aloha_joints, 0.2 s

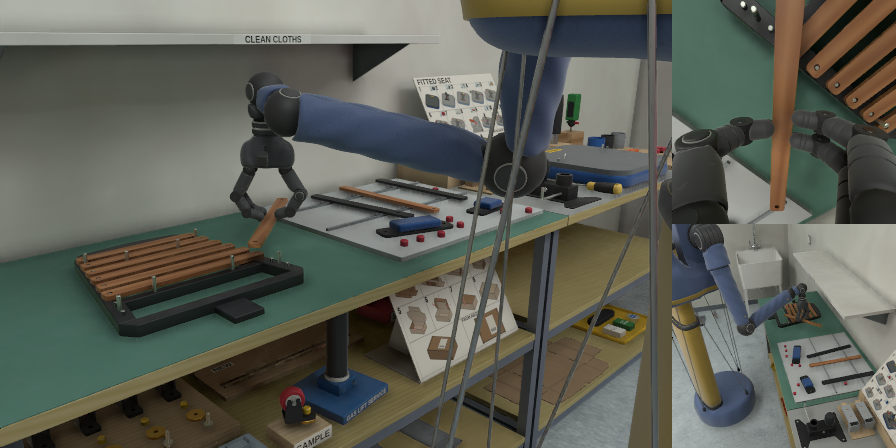R joints 2 15 -2 105 43 -111 -53, 619 -401 838, 1 -1 -100, 97 24 0, 18, tips 0 -23 159, 15 18 160, -15 18 160. Torso joints 925. Base. Camera 82 763 1199, 30 -91 -28, -95 -32 0
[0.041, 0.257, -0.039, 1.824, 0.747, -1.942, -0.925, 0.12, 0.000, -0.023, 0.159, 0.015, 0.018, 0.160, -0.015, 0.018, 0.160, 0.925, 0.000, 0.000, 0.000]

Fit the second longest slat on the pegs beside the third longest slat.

[0.060, 0.267, -0.151, 1.832, 0.784, -1.959, -0.693, 0.02, 0.000, -0.018, 0.156, 0.015, 0.014, 0.159, -0.015, 0.014, 0.159, 0.925, 0.000, 0.000, 0.000]
